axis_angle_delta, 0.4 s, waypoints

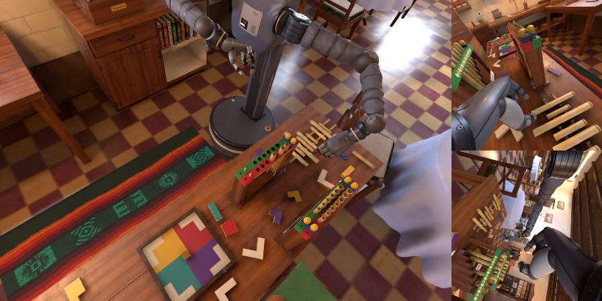R 427 262 1123, 31 84 -44, -93 35 2, 14, tips 15 27 124, 15 67 125, 6 43 74, -10 40 66, -21 39 60. L 314 636 903, -3 -34 -94, -99 12 -1, 22, tips 15 -21 124, 15 -72 126, 6 -44 74, -9 -40 66, -22 -39 60. Base. Camera 1035 708 1730, -42 -34 -84, -72 69 8

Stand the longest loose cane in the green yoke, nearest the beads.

right position: 0.0 0.0 0.0; rotation: -0.15 -0.99 0.02 0.2; gripper: 1.3; thumb: 0.0 0.0 0.0; index: 0.0 0.0 0.0; middle: 0.0 0.0 0.0; ring: 0.0 0.0 0.0; little: 0.0 -0.1 -0.1
left position: -3.3 1.8 -6.6; rotation: -0.82 0.13 0.55 5.4; gripper: 1.5; thumb: 0.0 -0.3 0.0; index: 0.0 0.4 -0.1; middle: 0.0 0.1 -0.1; ring: -0.1 0.0 0.0; little: 0.1 0.0 0.0
base: 0.0 0.0 0.0
